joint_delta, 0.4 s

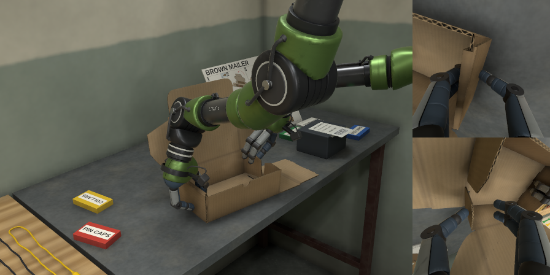R joints -14 -10 92 -26 -69 -59, 463 -137 77, 39 34 -86, -5 94 35, 44, tips 0 -31 145, 12 30 146, -12 30 146. L joints -18 12 60 -25 -75 -73, 504 92 25, 0 -28 -96, 16 95 -27, 4, tips 0 3 143, 12 -16 145, -12 -21 144. Torso joints 797. Base. Camera -101 785 575, 57 -73 -38, -80 -60 -5

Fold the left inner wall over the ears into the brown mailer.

R524477576633426584501t500500500i500500500m500500500 L500500500500501499496t500483491i500520491m500510497 B500500500
